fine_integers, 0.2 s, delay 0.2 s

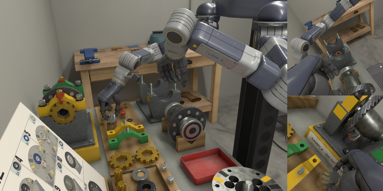R 634 -1 73, 0 0 -100, 96 26 0, 18, tips 15 24 124, 16 69 126, 7 45 63, -10 43 56, -22 41 51. L 410 186 254, -26 -7 -96, -2 100 -7, 29, tips 15 -25 124, 21 -69 125, 4 -69 125, -12 -70 122, -28 -72 110. Base. Camera 720 835 505, -25 -89 -39, -96 29 -5
63410,-139,7289,-19061,-24971,45,1770,1527,2396,12430,1606,6851,12568,660,4481,6310,-1003,4313,5573,-2173,4127,5112,41007,18615,25381,171,-28782,1032,2948,1503,-2452,12438,2106,-6912,12547,400,-6889,12534,-1233,-7020,12154,-2753,-7204,10953,0,0,0

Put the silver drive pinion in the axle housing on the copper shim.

63403,-229,7732,-19060,-24968,38,271,1704,4525,11837,1875,4558,11827,662,4489,6311,-1016,4344,5547,-2135,4124,5115,41005,18597,25379,170,-28783,1032,2928,1503,-2439,12438,2103,-6921,12513,398,-6859,12487,-1236,-7042,12158,-2743,-7229,10953,-1,-2,1
